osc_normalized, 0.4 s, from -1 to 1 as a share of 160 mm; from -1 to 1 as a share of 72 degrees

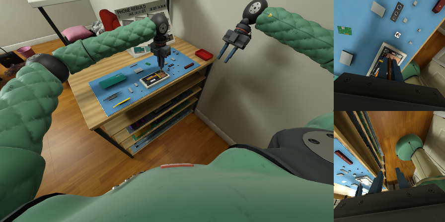R 614 -455 157, -20 46 -86, -91 -41 0, 34. L 748 -136 84, -1 1 -100, -76 -65 0, 12. Base. Camera 130 -22 507, 54 -13 -83, -24 -97 0

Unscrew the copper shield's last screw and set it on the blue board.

[0.000, 0.000, 0.000, 0.000, 0.000, 0.000, 0.37, 0.000, -0.002, -0.001, 0.002, -0.003, 0.661, 1.00, 0.000, 0.000, 0.000]
